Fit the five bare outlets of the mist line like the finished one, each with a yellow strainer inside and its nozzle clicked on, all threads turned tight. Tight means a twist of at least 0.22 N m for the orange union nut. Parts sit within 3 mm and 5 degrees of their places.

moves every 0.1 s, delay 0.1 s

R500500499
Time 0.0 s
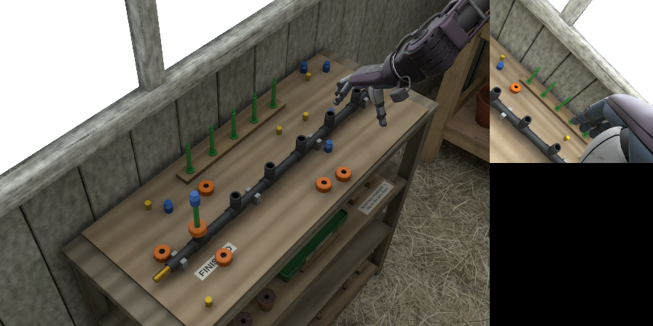C547 R560683454500600500422500563081t513490603i518589604m503590605r489590602l476588586e629619481

hold
Ri501500500r500491501l500498501
Rm501500500r500464495l502480506
Ri502500500m502500500r502446473l505455497
Rr502456456l506448473
Rl504466460
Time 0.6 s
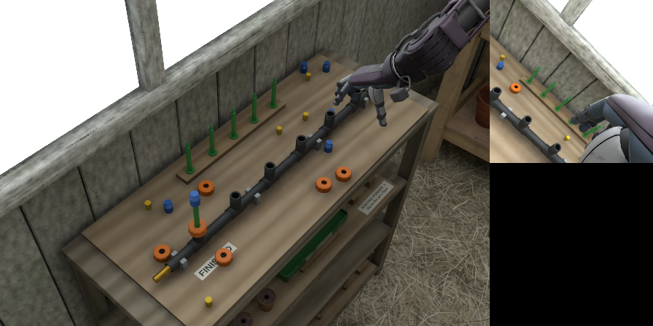C547 R560683454500600500422500563081t513490603i519589604m505590605r490543588l479555589e629619481

hold
Rl500500488
Rr500500498l501500498
R500502498r500500498l501500498
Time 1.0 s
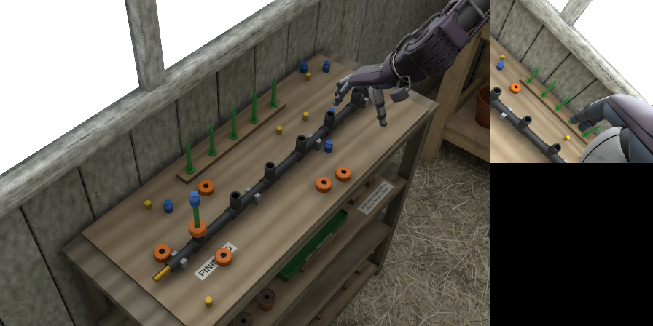C547 R560683454500600500422500563081t513489603i520589604m505590605r491533559l482532553e629619481

R500509498e500509500
R500518499r500500498e500518500
R500526499l500500499e499525500
R499527499e499525500
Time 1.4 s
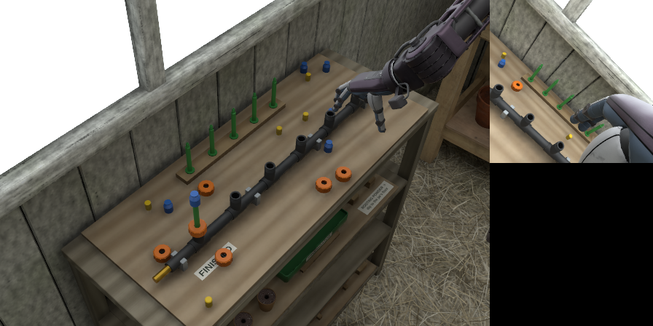C547 R560689454500600500422500563081t513489603i520589604m505590605r491533557l483532551e629625481

R500528499r500501499e498525500
R500524499e500523500
R500521499e500522500
R500517499e502521499
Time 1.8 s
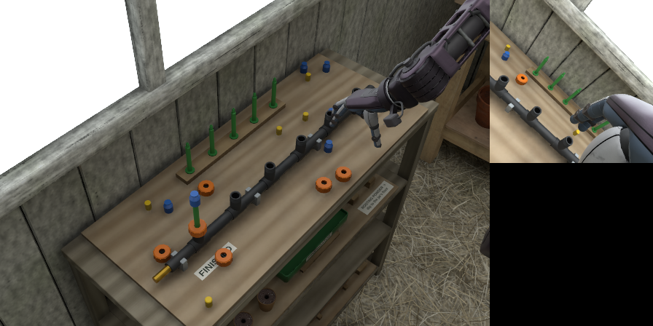C547 R560699454500600500422500563081t513489603i520589604m505590605r492534556l482532550e629634481

R500510499e502515499
hold
hold
hold
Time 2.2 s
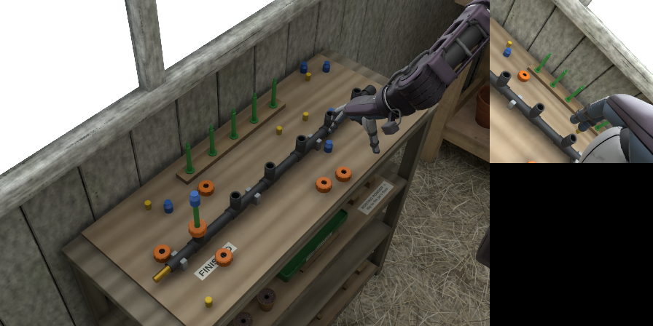C547 R560701454500600500422500563081t513489603i520589604m505590605r492534556l482532550e629638481

hold
hold
R498499500496494503500t500509501i500488501m500491500
R496499501492488506500t500512501i500485501m500488500
R496501505490484507500t500513501i500487500m500488500
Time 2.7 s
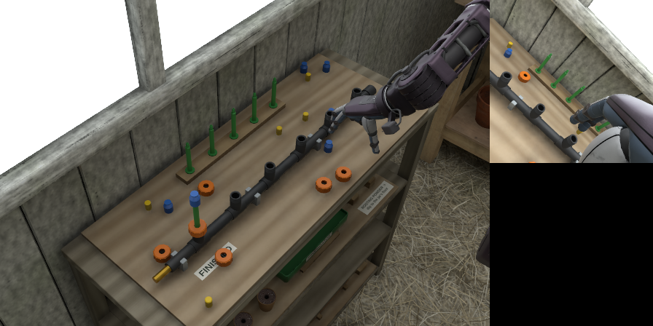C547 R559701454498600497419500559077t513494604i520582606m505585605r492534556l482532550e631640485

R496503507489484507500t500512500i500489500m500488500
R496503507489484506500t500512500i500489500m500488500
R495503506488484505500t500511500i500495500m500488500
R494504505488484504500t500505500i500495500m500495500
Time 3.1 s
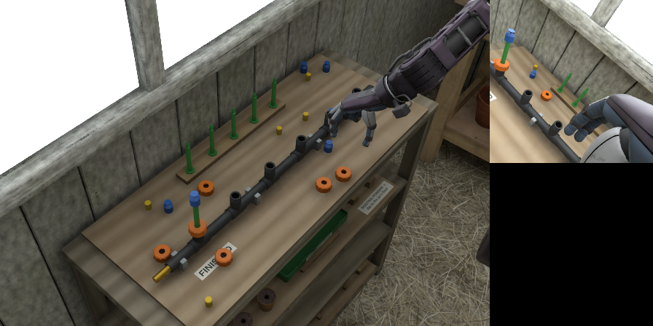C547 R558702456492598481408500540047t513509605i520567605m505570605r492534556l482532550e637649497

R494505505488484504500t500503500i500498500m500496500
R494506504488484504500t500504499i500496499m500497499r500500499
R495507503487484503500t501519496i499490498m500490497r500500498l500501498
R496509502487484502500t500506499i500497499m500497499r500500499l500501500
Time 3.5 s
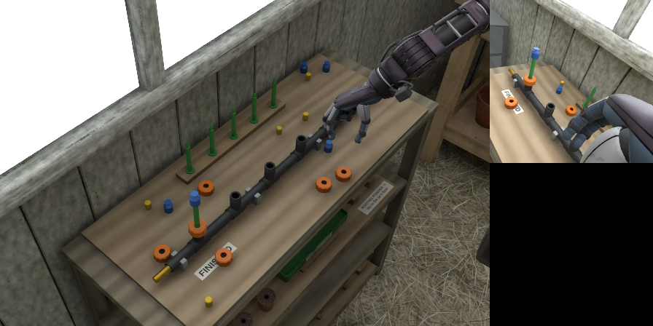C547 R555704458493593463402500519036t513515604i520563605m505563605r492534556l482532550e640662505

R497509501488485501500t500496501i500503501m500502501
R498506500492490501500r500500501l500500501
hold
hold
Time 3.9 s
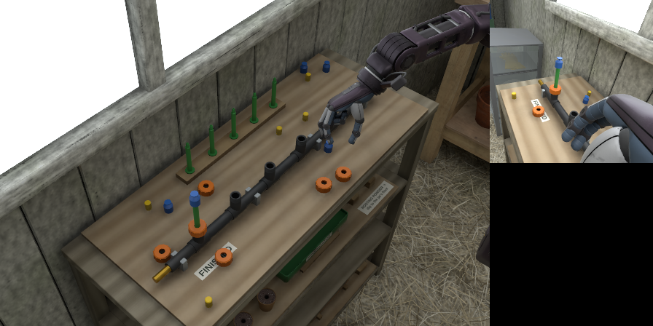C547 R554706458499586450400500502035t513516605i520564605m505563605r492534555l482533550e639671509

hold
hold
hold
R500500498
R500500497
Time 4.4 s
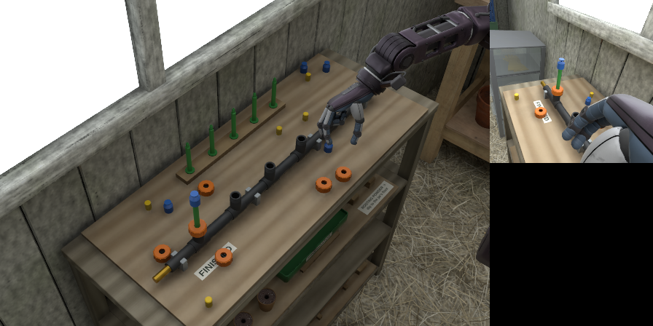C547 R555706458499586450400500502037t513514605i520564605m505564605r492534555l482533550e639671509

hold
hold
hold
hold
B501505500
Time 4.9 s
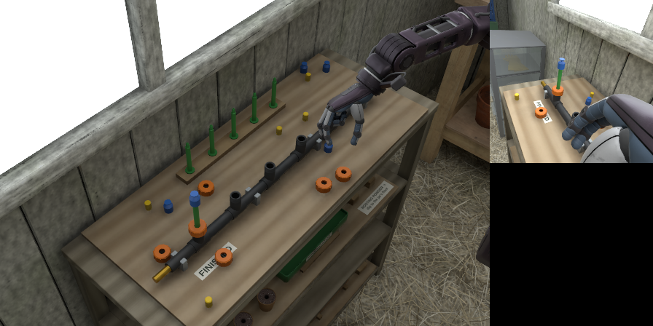C547 R555706458499586450400500502037t513514605i520564605m505564605r492534555l482533550e639671509

B504514499
B508524498
B511533497
B513542496
